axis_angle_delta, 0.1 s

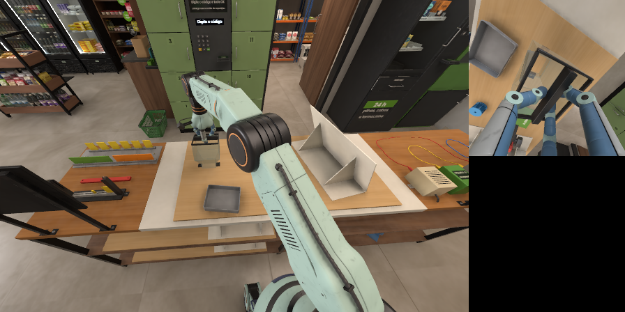R 593 299 1079, 0 -1 -100, 100 1 0, 15, tips 0 -8 146, 12 15 147, -12 15 148. Base. Head -4 48. Camera 49 206 1559, 67 -5 -74, -7 -100 0

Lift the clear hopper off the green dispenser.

position: 0.0 0.3 -3.5; rotation: 0.91 -0.37 0.17 0.3; gripper: 0.0; thumb: 0.0 2.5 -1.7; index: -0.8 -1.7 -0.7; middle: 0.9 -1.7 -0.7
base: 0.0 0.0 0.0
